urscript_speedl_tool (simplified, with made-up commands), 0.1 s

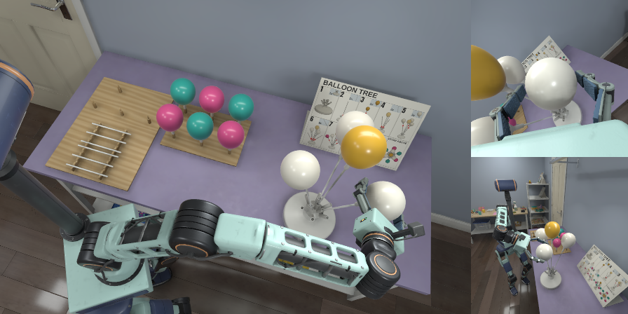R 419 792 326, 42 50 76, 72 32 -61, 118. Base. Camera 1225, 4 87 49, 100 -5 0

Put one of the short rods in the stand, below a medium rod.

speedl(in_tool([0.000, -0.004, -0.063, 0.00, 0.00, 0.00]), a=5)
rq_move(37)
set_base([0.000, 0.000, 0.00])
